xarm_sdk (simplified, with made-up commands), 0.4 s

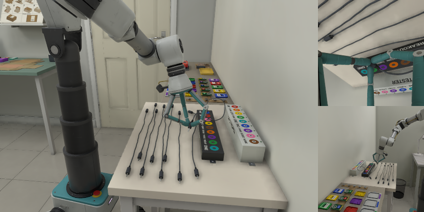R 544 -123 50, 30 -15 -94, 71 69 12, 6, tips 0 -7 164, 9 2 166, -12 5 167. Base. Camera 611 -817 426, -24 90 -38, 97 25 0
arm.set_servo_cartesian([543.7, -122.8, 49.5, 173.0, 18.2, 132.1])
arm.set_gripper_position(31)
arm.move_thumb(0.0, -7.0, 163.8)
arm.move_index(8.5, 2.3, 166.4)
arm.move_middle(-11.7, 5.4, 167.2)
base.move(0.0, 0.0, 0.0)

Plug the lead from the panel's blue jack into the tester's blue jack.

arm.set_servo_cartesian([545.1, -117.8, 161.8, 164.4, 11.2, 123.2])
arm.set_gripper_position(0)
arm.move_thumb(0.0, -8.0, 164.8)
arm.move_index(-4.3, 3.1, 159.5)
arm.move_middle(1.4, 0.4, 158.3)
base.move(0.0, -0.1, 0.0)
